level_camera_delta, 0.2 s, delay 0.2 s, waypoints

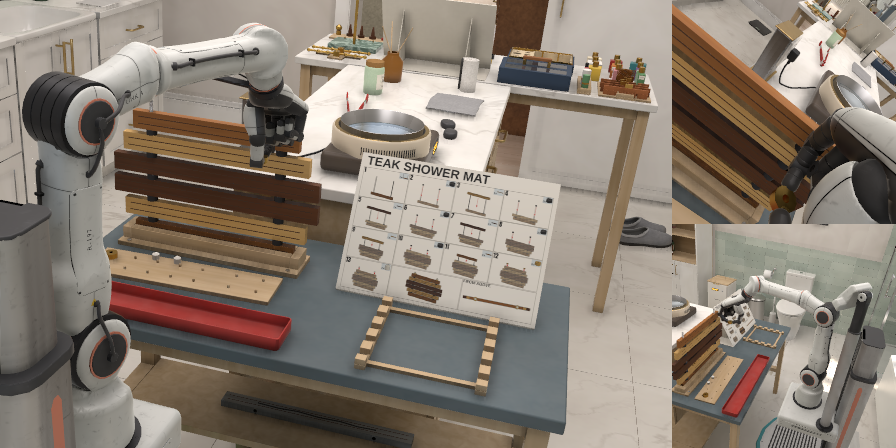R -102 581 1566, 1 100 0, 20 0 98, 10, tips 25 44 154, 25 87 156, 9 64 89, -15 61 80, -31 59 72. Base. Camera 856, 3 41 91, 100 -7 0

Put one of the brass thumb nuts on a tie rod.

R530440520499501500490t501507498i501494497m500499501r500500500l501500500 B500500500
